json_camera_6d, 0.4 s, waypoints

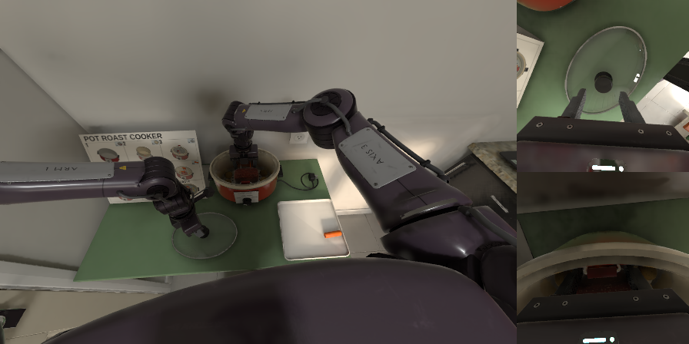R -58 -22 765, 0 58 81, 100 -5 4, 70. L -212 186 594, 0 58 81, 55 68 -49, 56. Base. Head -12 54. Camera 695, 0 -59 -81
{"right": {"position": [-0.058, -0.022, 0.765], "rotation": [-0.067, -0.813, 0.578, 0.998, -0.053, 0.041], "gripper": 0.070}, "left": {"position": [-0.212, 0.186, 0.594], "rotation": [0.837, -0.445, 0.319, 0.547, 0.679, -0.490], "gripper": 0.056}, "base": [0.000, 0.000, 0.000], "head": [-0.208, 0.941]}

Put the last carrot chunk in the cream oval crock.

{"right": {"position": [-0.046, -0.069, 0.683], "rotation": [-0.074, -0.810, 0.582, 0.997, -0.059, 0.046], "gripper": 0.078}, "left": {"position": [-0.212, 0.186, 0.594], "rotation": [0.837, -0.445, 0.319, 0.547, 0.679, -0.490], "gripper": 0.056}, "base": [0.000, 0.000, 0.000], "head": [-0.206, 0.940]}
